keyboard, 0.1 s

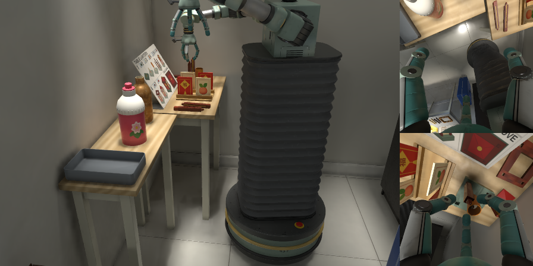R -74 532 2079, -1 100 0, 22 0 97, 46, tips 0 -31 147, 27 16 147, -27 16 147. L -45 262 1468, 0 100 0, -2 0 100, 142, tips 0 82 147, 71 -41 147, -71 -41 147. Base. Camera 1465, -1 45 89, 100 2 0

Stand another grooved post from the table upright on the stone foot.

R> a1 f2 s22 k1 q6
